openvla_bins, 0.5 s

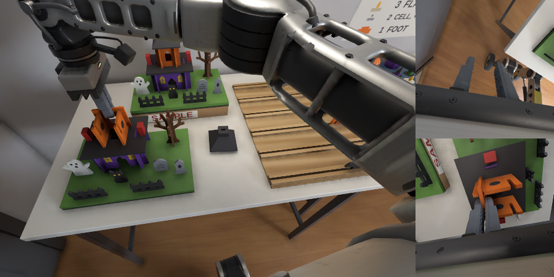R -222 -62 427, 0 64 77, 15 76 -64, 5. L -469 111 260, 1 64 77, 89 -35 29, 34. Base. Head -17 50. Camera 438, 0 -64 -77

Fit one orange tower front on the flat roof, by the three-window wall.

128 130 132 128 128 128 55 128 128 128 128 128 128 79 128 128 128 128 128
